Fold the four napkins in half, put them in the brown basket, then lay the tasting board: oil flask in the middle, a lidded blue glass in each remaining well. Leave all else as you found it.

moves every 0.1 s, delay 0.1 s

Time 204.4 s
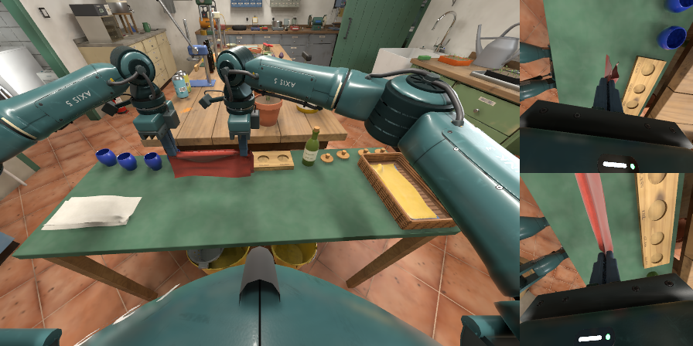C545 R487577348500600500501500600003e555530312 L436578348500600500500500600002e390540294 E500545

B509466488
B509465488
B509464487
B510463487
B510462487
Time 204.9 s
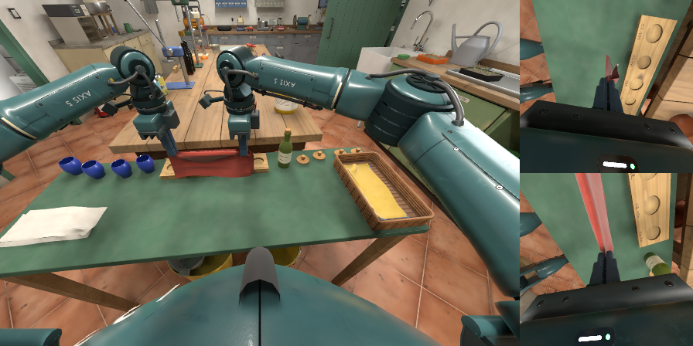C545 R487577348500600500501500600003e552530312 L435578348500600500500500600002e388540293 E500545

B510462487
B510461486
B510461486
B510460486
B510460486
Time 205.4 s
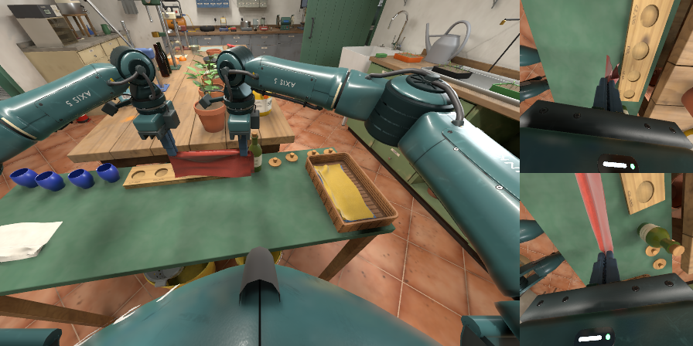C545 R487577348500600500501500600003e555530312 L435578348500600500500500600002e391540294 E500545

B510460486
B510461486
B510461486
B510462487
B510463487
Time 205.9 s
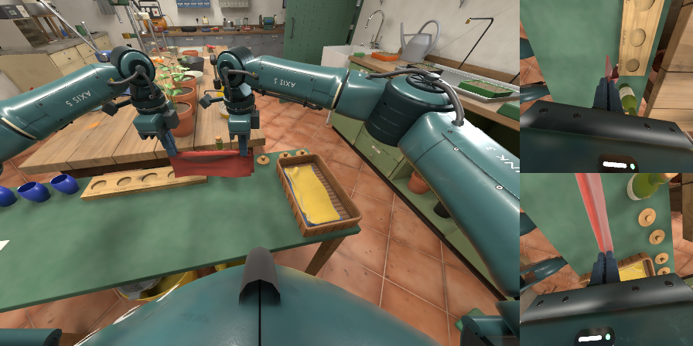C545 R487577348500600500501500600003e555530312 L435578348500600500500500600002e391540294 E500545

B510464487
B510464487
B509465488
B508467488
B508468489
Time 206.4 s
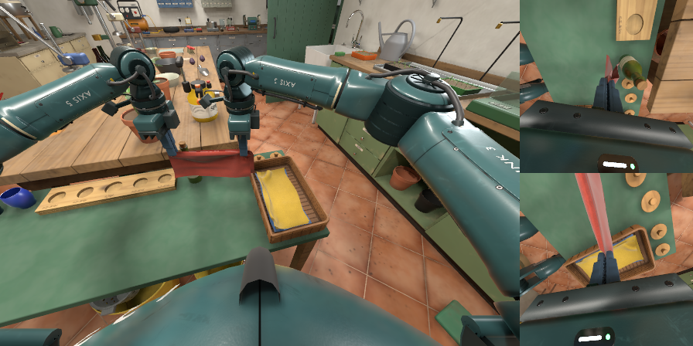C545 R487578348500600500501500600003e554530312 L435578348500600500500500600002e390540293 E500545

B508470490
B508471490
B507473490
B507475491
B506477492
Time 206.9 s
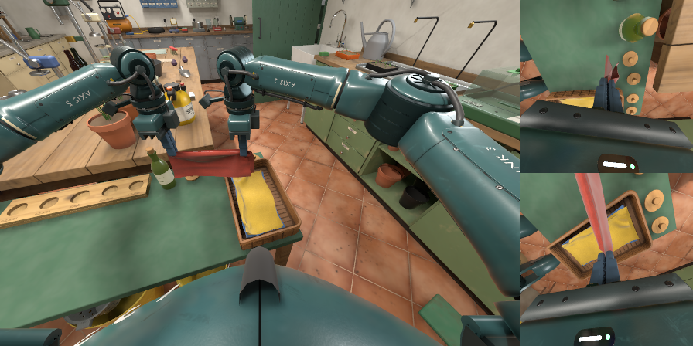C545 R487577348500600500501500600003e554530312 L435578348500600500500500600002e390540293 E500545

R500500500 B505479493
B505481493
B505484494
B504486495
B503488496
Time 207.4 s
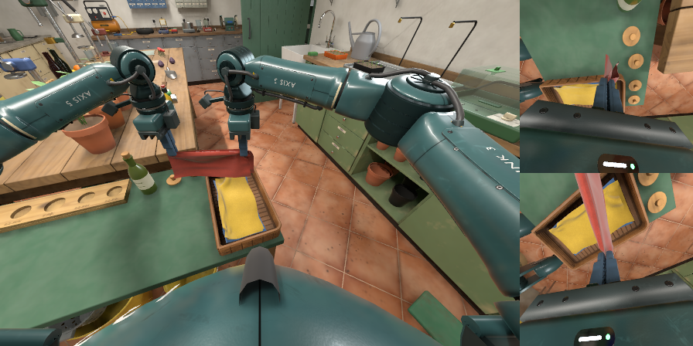C545 R487578348500600500501500600003e552530312 L435578348500600500500500600002e388540292 E500545

B502490497
B502493497
B502495498
hold
hold
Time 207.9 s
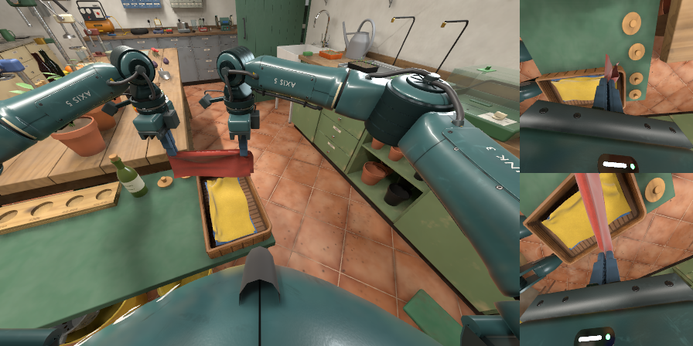C545 R487577348500600500501500600003e552530312 L435578348500600500500500600002e388540293 E500545

hold
hold
hold
hold
L500500500
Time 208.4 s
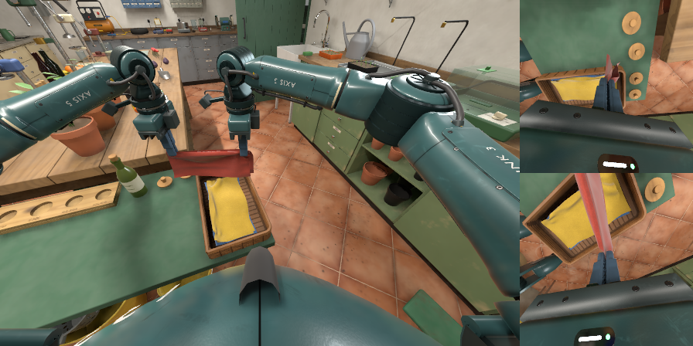C545 R487577348500600500501500600003e552530312 L435578348500600500500500600002e388540293 E500545

hold
hold
hold
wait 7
R502500499500501500500 L502500501500502500500
R505500498500503500500 L505500503500504500500
